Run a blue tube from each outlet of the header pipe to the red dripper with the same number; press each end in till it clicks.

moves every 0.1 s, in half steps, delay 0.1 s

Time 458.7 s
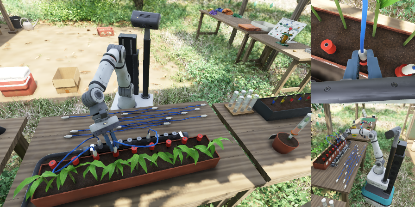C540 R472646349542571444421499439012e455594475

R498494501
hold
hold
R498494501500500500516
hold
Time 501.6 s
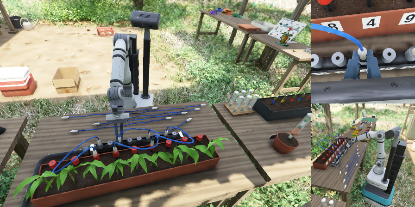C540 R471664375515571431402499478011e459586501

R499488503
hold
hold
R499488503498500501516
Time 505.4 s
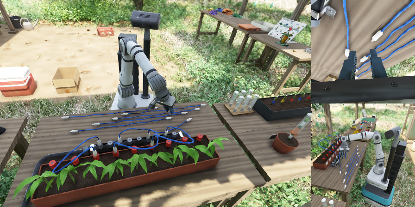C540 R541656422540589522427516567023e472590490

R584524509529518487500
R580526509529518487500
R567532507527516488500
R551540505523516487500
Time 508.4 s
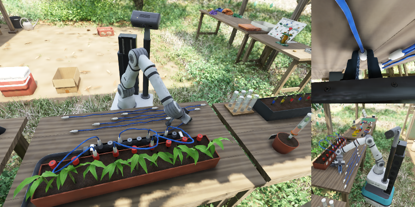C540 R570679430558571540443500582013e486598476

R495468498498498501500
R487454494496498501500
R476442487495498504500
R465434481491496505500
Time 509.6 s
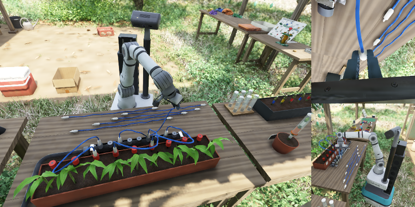C540 R540638414540588525433510573013e475592483

R430428462481492513500
R430428462481492513500
R429434458481492511500
R428440456481492511500
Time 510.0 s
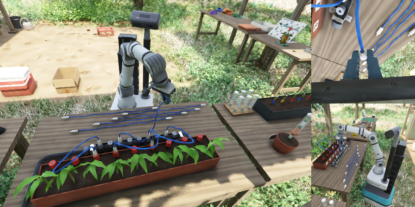C540 R525622406530594513427514567013e473593481

R421450454479494512500
R419458449479494512500
R414468446480492514500
R411478443480492516500
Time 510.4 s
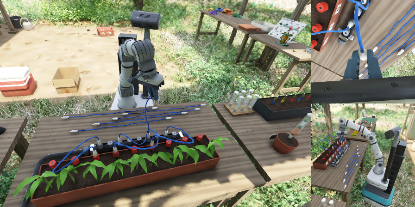C540 R510613396523597502423517562013e471594477

R411482443480492514500
R409484444480492514500
R407488445480492516500
R407488445482490515500
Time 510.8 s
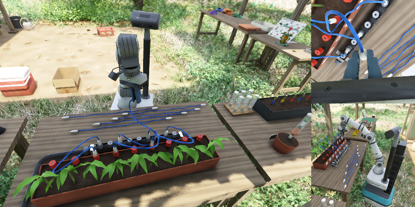C540 R487610382511598487417517553013e466596471

R410488446482490515500
R410490446482492515500
R411490450480492514500
R409490450480492514500
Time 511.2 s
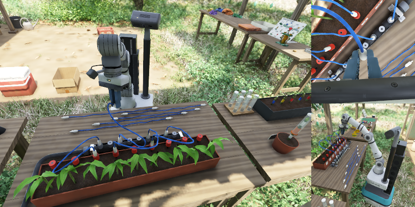C540 R468607371503597474412515545013e461598466

R410490452480492514500
R411492450480492514500
R412492452480492514500
R414492453480492514500
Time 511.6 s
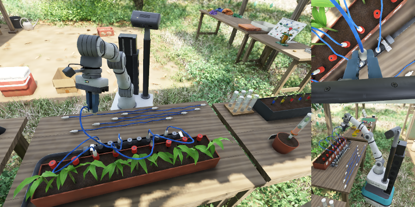C540 R448606360495591460408512537013e455600464

R419498449480492514500
R425504447480492514500
R428514443481492513500
R432524444481492513500
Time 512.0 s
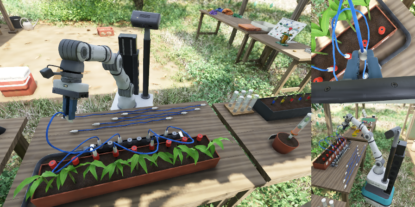C540 R431607349490584447405507530013e450602461

R441544449481492513500
R448558462481492511500
R455572472483494511500
R462580478485496510500
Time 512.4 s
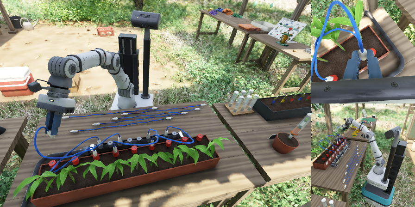C540 R420617340486576437403503524013e447601464

R472578483490496508500
R480570486493496505500
R488558485
R494544489498500501500
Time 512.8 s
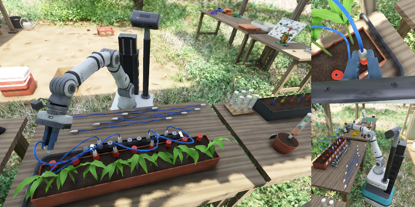C540 R414634336485571431402500521013e446599467

R497530492
R500518494
R501510497
hold
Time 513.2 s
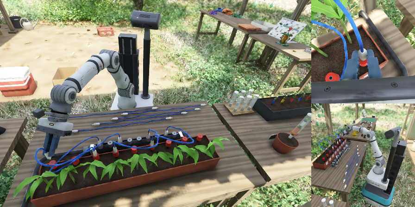C540 R414639335484570431402500521013e446599466

hold
hold
R501504497
R501510497
R502516495
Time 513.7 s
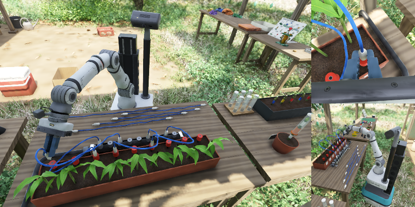C540 R414640334484570431402500521013e446599466

R503518497
R501516497
R500512500
R500510500
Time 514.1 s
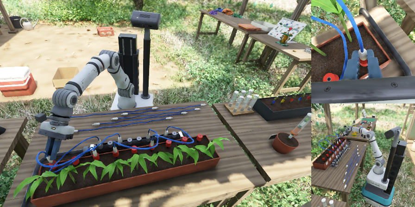C540 R414643334484570431402500521013e446600465

R500508500
hold
hold
R499512498502500499500
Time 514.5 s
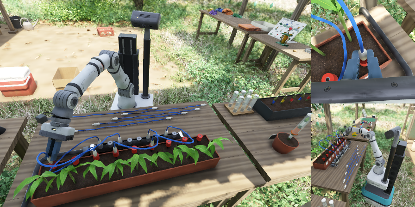C540 R414644334484570430402500521013e446600465

R499524498504500499500
R499536496506500500500
R498542494506500500500
R497544492508500497500
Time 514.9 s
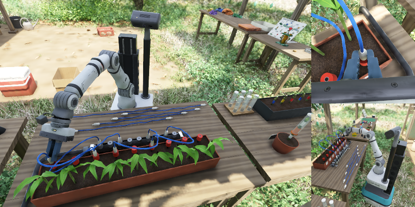C540 R414646334484570430402499521013e446600465

R497538492
R497538492508500499500
R498536494
R498528494506500500500
R499516496504500500500
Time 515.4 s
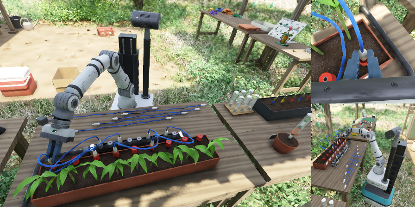C540 R414647334485570430402500521013e445600465

R499504498502500499500
R500496500
R500494500500500500500
hold
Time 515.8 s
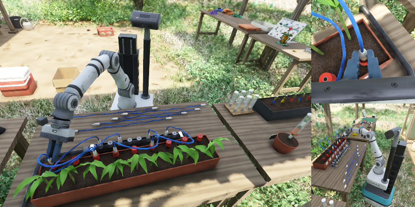C540 R414647334485570431402500521013e445600465

hold
R500492500498500501515
hold
hold
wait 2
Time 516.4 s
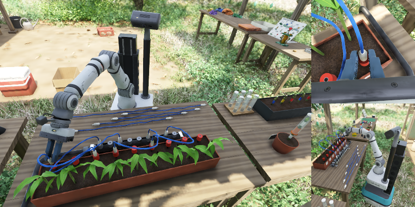C540 R414645334485570430402500521022e446600465

hold
hold
hold
R501494508
R502486518
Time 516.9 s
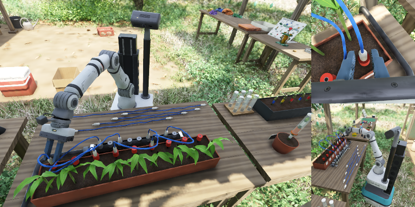C540 R414646334485570430402500521028e446600465

R504470533503502497500
R505460547506504493500
R503450565511508490500
R503446578516512486500
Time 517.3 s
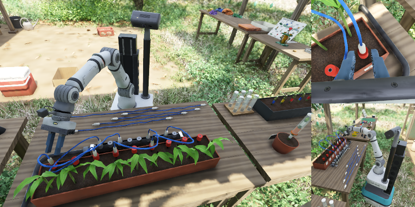C540 R415639342486572433403502523028e447595474

R507450583519514482500
R516460584523514481500
R532478582524516478500
R549496580524516478500
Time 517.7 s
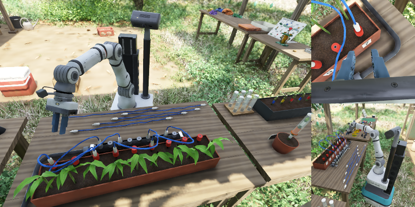C540 R418629360490583445407511534028e449591482

R564514576524516478500
R576526574522516479500
R582530572522516479500
R585530573524516478500
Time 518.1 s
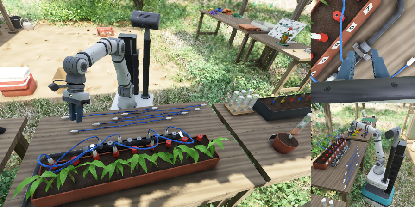C540 R432632376498592460414518548028e453588492

R584530571523516476500
R584530571523516476500
R583530574524516478500
R584530571524514478500
